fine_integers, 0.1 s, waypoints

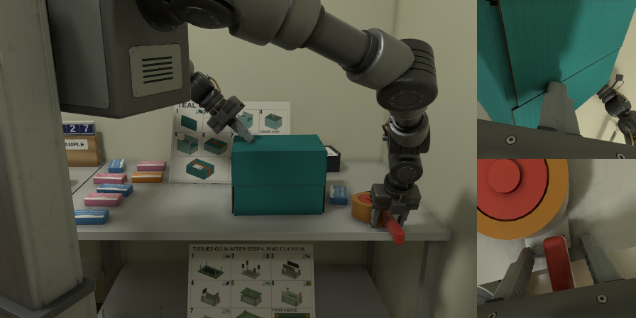R 619 -442 22, 36 18 -91, 43 -90 -1, 58. L 601 -34 208, 19 -70 -69, 18 -66 73, 0. Base. Camera -464 -610 517, 83 48 -30, 50 -87 -1
61933,-44157,2197,-29077,-6576,-6122,5754,60136,-3379,20781,23105,3043,1322,0,0,0,0

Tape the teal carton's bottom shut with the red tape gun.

62083,-44177,1772,-29110,-6561,-6160,0,60197,-3338,20163,23202,3081,1282,0,-6,-1,7
